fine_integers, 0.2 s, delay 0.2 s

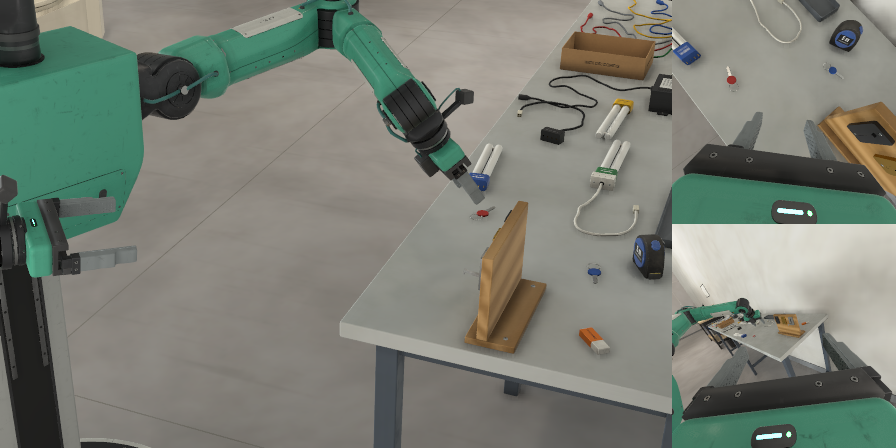R 459 -98 1153, 35 93 -7, 93 -35 -13, 110. L 474 614 988, 24 52 -82, 91 -41 0, 62. Base. Camera 1593 -781 1825, -64 62 -46, 69 72 1
45950,-9763,115269,-15696,-9411,-13299,11000,47380,61377,98831,-22866,-14722,-7214,6184,0,0,0

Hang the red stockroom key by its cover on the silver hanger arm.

45915,-9752,115273,-15685,-9405,-13307,11000,42416,70589,95149,-19868,-18110,-5985,6184,-2,-8,-1
